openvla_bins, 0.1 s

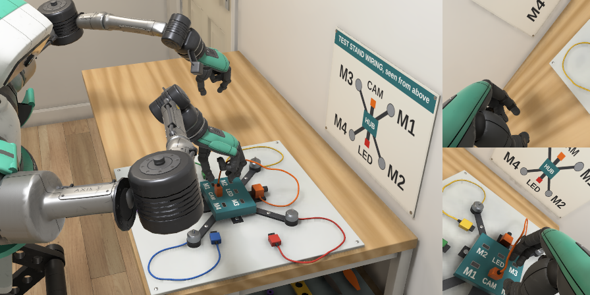R -2 59 1236, 1 86 52, 96 -16 24, 27, tips 15 26 124, 24 68 125, 6 68 125, -10 41 65, -21 39 59. L -23 -148 1457, -12 63 76, -93 19 -31, 16, tips 14 -25 124, 15 -69 125, 6 -43 74, -10 -40 66, -22 -39 60. Base. Camera 779, 0 -86 -52

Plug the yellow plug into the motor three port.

131 125 123 122 118 131 71 128 128 128 128 128 128 128 128 128 128 128 128 128 128 128 128 129 128 128 128 128 44 128 128 128 128 128 128 128 128 128 128 128 128 128 128 128 128 128 128
